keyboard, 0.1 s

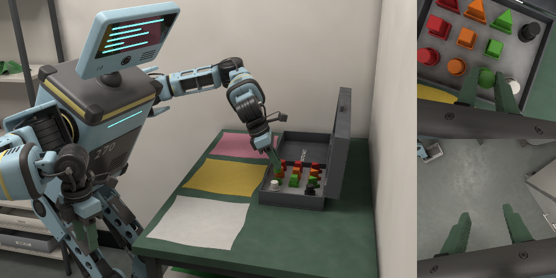R -326 603 875, 0 100 1, 73 0 -68, 48. L 197 613 1278, 44 90 -6, -16 1 -99, 23. Base. Camera 718, -2 37 93, 100 5 0

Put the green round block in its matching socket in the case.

L> f5 x6
